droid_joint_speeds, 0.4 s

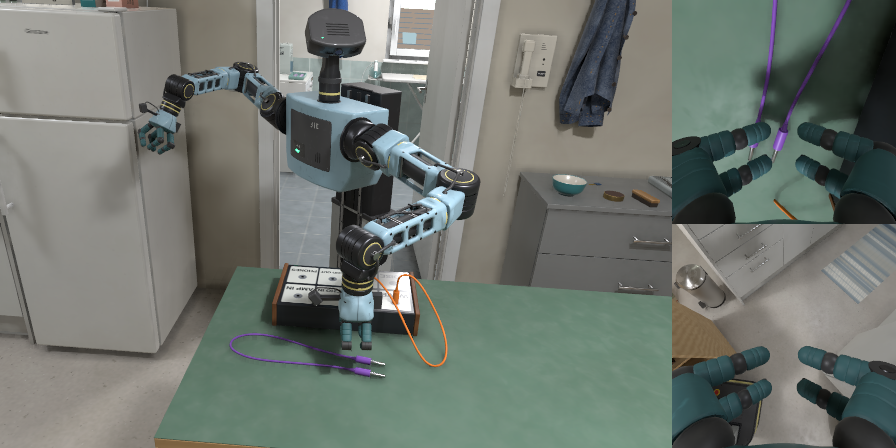R joints 40 107 -33 127 93 -58 113, 450 -372 1069, 54 8 -84, 14 -99 0, 24, tips 19 -20 109, 19 20 109, -19 20 109, -19 -20 109. L joints -24 83 18 91 83 -84 53, 387 543 899, 0 0 -100, -59 -81 0, 22, tips 19 19 109, 19 -19 109, -19 -19 109, -19 19 109. Torso joints 699. Base. Camera 943 1149 1534, -58 -71 -41, -79 62 5

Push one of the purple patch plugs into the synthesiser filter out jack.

[0.00, 0.00, 0.00, 0.00, 0.00, 0.00, 0.00, 0.79, 0.000, 0.000, 0.000, 0.000, 0.000, 0.000, 0.000, 0.000, 0.000, 0.000, 0.000, 0.000, -0.03, 0.07, -0.08, -0.01, 0.07, 0.13, -0.45, 0.80, 0.000, 0.000, 0.000, 0.000, 0.000, 0.000, 0.000, 0.000, 0.000, 0.000, 0.000, 0.000, 0.001, 0.000, 0.000, 0.000]
